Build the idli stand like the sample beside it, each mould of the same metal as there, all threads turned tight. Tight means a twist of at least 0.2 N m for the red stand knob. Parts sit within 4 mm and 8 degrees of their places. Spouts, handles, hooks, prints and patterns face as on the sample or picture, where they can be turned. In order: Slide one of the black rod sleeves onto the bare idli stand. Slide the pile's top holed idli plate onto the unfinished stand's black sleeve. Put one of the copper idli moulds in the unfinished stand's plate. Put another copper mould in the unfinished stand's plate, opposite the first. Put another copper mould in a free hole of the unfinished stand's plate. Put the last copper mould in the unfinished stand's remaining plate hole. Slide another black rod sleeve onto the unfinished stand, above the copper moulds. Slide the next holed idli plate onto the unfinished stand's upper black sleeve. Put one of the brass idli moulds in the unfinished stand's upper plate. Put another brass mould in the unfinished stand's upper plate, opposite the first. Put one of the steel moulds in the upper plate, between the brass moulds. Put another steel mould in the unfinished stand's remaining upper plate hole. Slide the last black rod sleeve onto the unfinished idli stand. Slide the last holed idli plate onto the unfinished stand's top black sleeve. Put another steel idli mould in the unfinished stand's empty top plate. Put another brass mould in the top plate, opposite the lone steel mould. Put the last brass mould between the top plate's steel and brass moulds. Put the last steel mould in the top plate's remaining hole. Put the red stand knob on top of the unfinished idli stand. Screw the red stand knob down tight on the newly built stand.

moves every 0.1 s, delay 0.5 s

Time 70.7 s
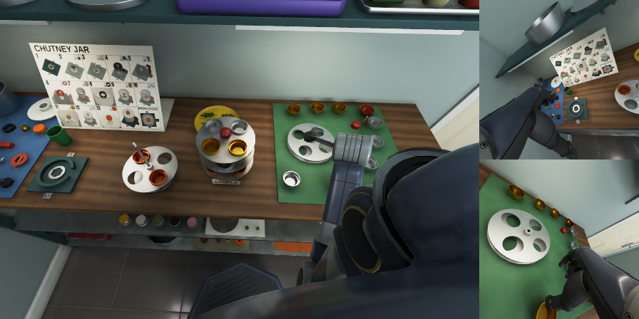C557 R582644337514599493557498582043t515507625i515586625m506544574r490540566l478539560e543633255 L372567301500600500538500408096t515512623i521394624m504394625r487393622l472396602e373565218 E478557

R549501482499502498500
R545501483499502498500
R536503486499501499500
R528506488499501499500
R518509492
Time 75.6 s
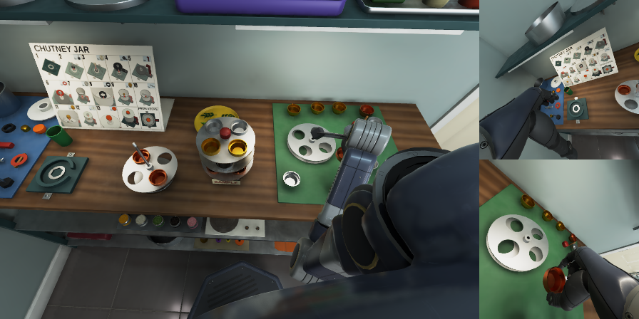C557 R581639347521598495533497594032t515513624i515576625m506545563r490542556l478542551e542633265 L372567301500600500538500408096t515512623i521394624m504394625r487393622l472396602e372565218 E478557

R454500527499497501500
R455500528498497501500
R455500528
R454500527498498501500
R454499526498498501500
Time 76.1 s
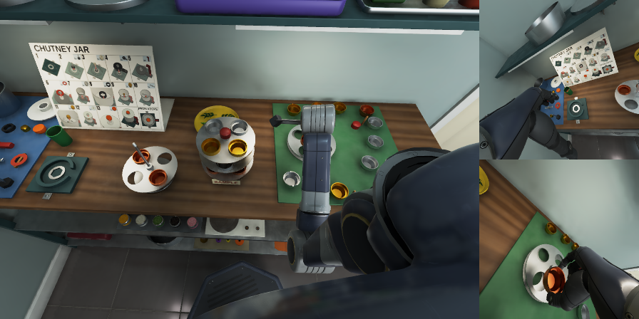C557 R555640361521598497524498597033t515513624i515576625m506545562r490543556l478542550e541633272 L372567301500600500538500408096t515512623i521394624m504394625r487393622l472396602e373565217 E478557

R453498525497499501500
R452498523497499501500
R451498520497498501500e474479525
R450497517497498501500
R449495512497497501500
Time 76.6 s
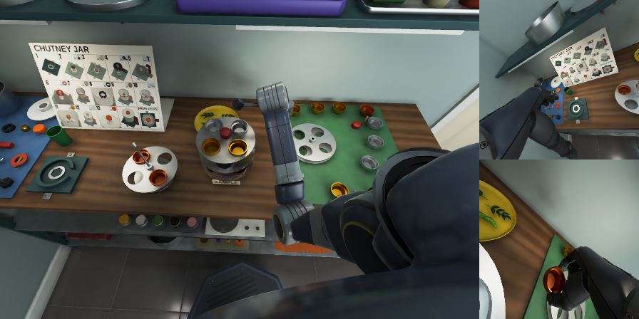C557 R530640376520598494520502598033t515513624i515576625m506545562r490543556l478542550e534629287 L372567301500600500538500408096t515512623i521394624m504394625r487393622l472396602e373565217 E478557

R448494507497496501500
R448493500498495501500
R448492495499493501500
R449490490499491501500
R449488487499490501500
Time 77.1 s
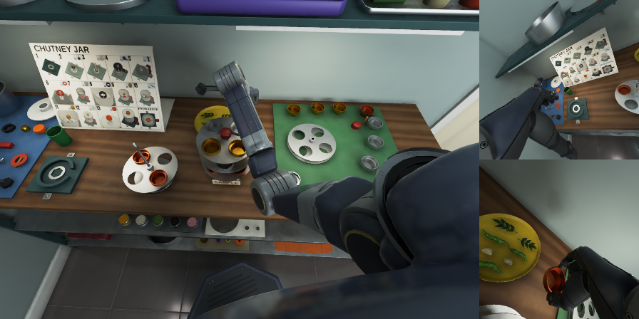C557 R502640388520597488517509598033t515513624i515576625m506545562r490543556l478542550e521618301 L372567301500600500538500408096t515512623i521394624m504394625r487393622l472396602e373565217 E478557

R451487485500489501500
R452485483500487500500
R453484481500485500500
R453483479501484501500
R454483479501483501500
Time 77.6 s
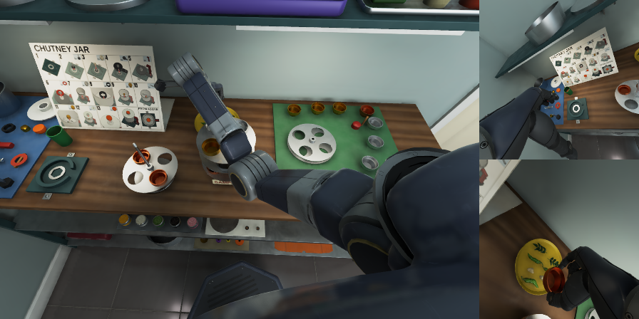C557 R473635386521597487504513599033t515513624i515576625m506545562r490543556l478542550e509607307 L372567301500600500538500408096t515512623i521394624m504394625r487393622l472396602e373565217 E478557

R455484478501482501500
R457486477502482501500
R458488476502482502500
R461490475502481502500
R464494472502481502500
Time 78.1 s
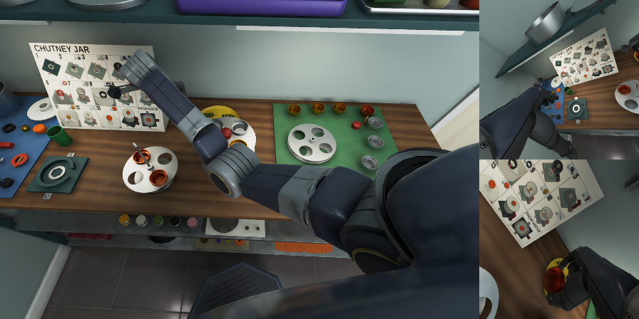C557 R446627376523597493478512597033t515513624i515576625m506545562r490543556l478542550e498599305 L372567301500600500538500408096t515512623i521394624m504394625r487393622l472396602e373565217 E478557

R467500466502482502500
R472506460502482502500
R483514454502485502500
R494519452502488503500
R505521455501491503500
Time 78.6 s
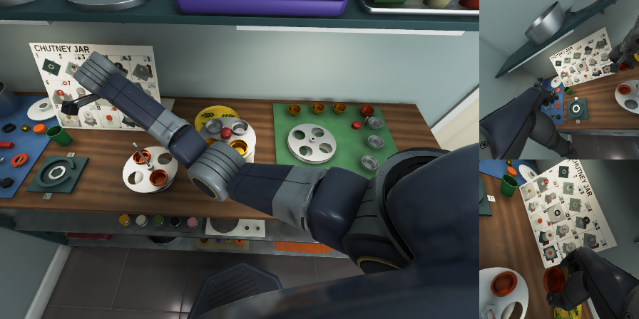C557 R423621364522597505445509583033t515513624i515576625m506545562r490543556l478542550e490593301 L373567301500600500538500408096t515512623i521394624m504394625r487393622l472396602e373565217 E478557

R512520462501494502500
R513519471501497502500
R511518479501498501500
R507516488
R504513494
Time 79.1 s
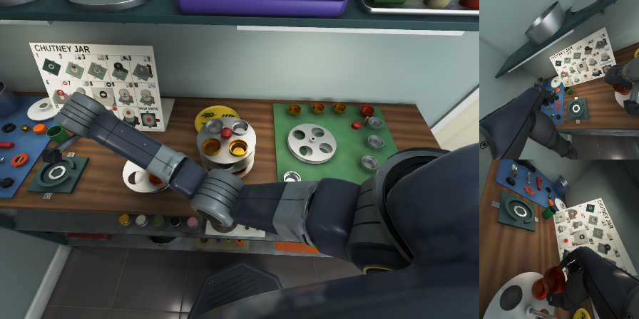C557 R412628341516598514424503565033t515513624i515576625m506545562r490543556l478542550e491602291 L373567301500600500538500408096t515512623i521394624m504394625r487393622l472396602e373565217 E478557

R503509498
R502505499500500501500
hold
hold
hold
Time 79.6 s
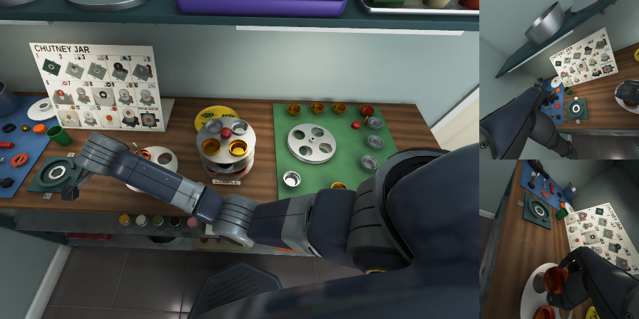C557 R417638330513598517421500561033t515513624i515576625m506545562r490543556l478542550e500615284 L372567301500600500538500408096t515512623i521394624m504394625r487393622l472396602e373565218 E478557

hold
hold
hold
R502499500
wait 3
R501506499
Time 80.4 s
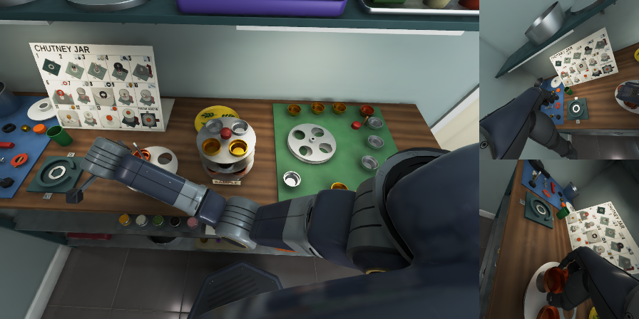C557 R417640329512598516421500561033t515513624i515576625m506545562r490543556l478542550e502617283 L372567301500600500538500408096t515512623i521394624m504394625r487393622l472396602e373565217 E478557

R501512499
R501515499
R501513500
R501511500
R501507500t500509499i501491499
R502504499t500503500i500497500
Rt500499500i500501500
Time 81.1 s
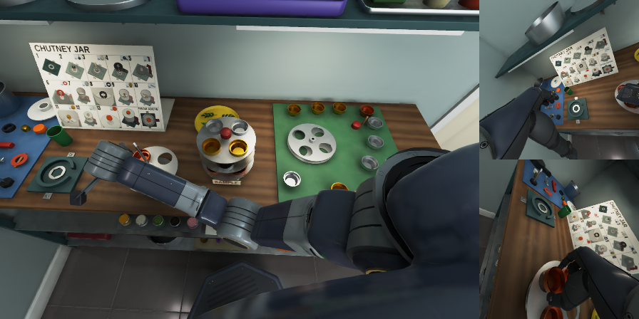C557 R417643329513598516421500561033t515513624i515576625m506545562r490543556l478542550e502617283 L372567301500600500538500408096t515512623i521394624m504394625r487393622l472396602e373565217 E478557

R501500499t500498500i500502500
Rt500497500i500503500
Rt500496500i500504500
Ri500506500m500499505r500498504l500498504
Rt500499500m500499506r500499503l500499503
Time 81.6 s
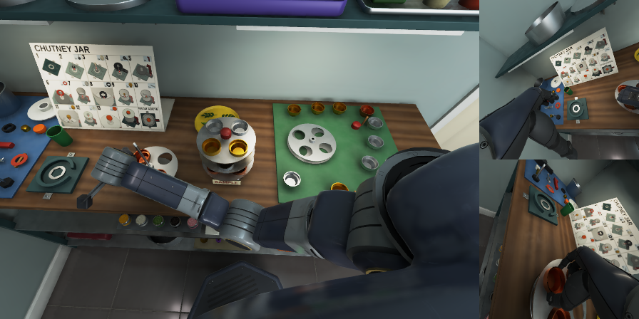C557 R417648329513598516421500561034t515512624i515577625m506545562r490543556l478542550e504618282 L372567301500600500538500408096t515512623i521394624m504394625r487393622l472396602e373565217 E478557

R501497500t500499500i500504500m500500506r500498506l501498505
R501488500m500500506r500499504l500499503
R500480503m500499505r500500504
R496477514500503500500m500499504r500500502l500500502
R492479528500506501500r500500502
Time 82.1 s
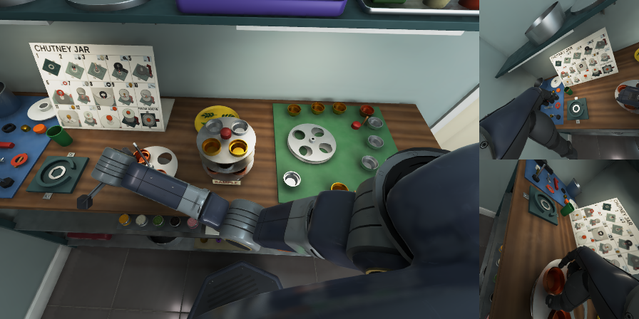C557 R417648329513598516421500561041t515508624i515583625m506545565r490542558l478541552e504618282 L372567301500600500538500408096t515512623i521394624m504394625r487393622l472396602e373565217 E478557

R489487542500509502500r500500502l501500502
R490495550501511503500r500500502
R497499553501512504500r500499501l500500502
R508501554502513504500r500499501l500500501
R521502550502514504500
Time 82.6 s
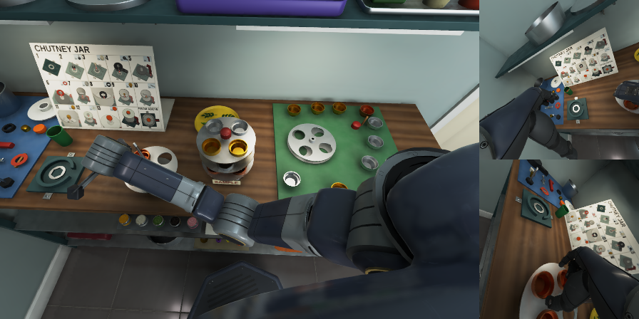C557 R415640334513598516423500563043t515507624i515586625m506544573r490541564l478539557e501615284 L372567301500600500538500408096t515512623i521394624m504394625r487393622l472396602e373565218 E478557

R532502544502513504500
R542502537502512503500
R548502530501511502500
R551501525501510502500
R553500521501510502500
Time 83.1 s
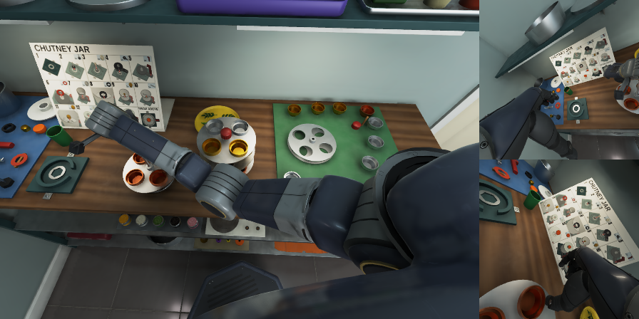C557 R414639361511598515438495579043t515507624i515586625m506544574r490540566l478539559e493603295 L373567301500600500538500408096t515512623i521394624m504394625r487393622l472396602e373565217 E478557

R554499518501510502500e519518496
R554499516501510501500
R555499514500510501500
R555498513500510501500
R556498513500510501500
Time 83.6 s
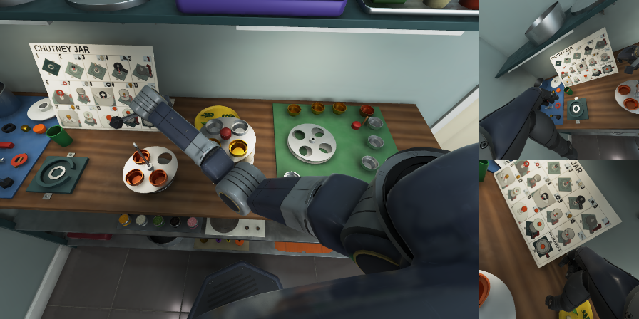C557 R437640379509599515457491590043t515507624i515586625m506544574r490540566l478539559e502609300 L373567301500600500538500408096t515512623i521394624m504394625r487393622l472396602e373565217 E478557

R556498512500510501500
R556498511500511501500
R556499510499511501500
R556499509499511501500
R556499508499511501500
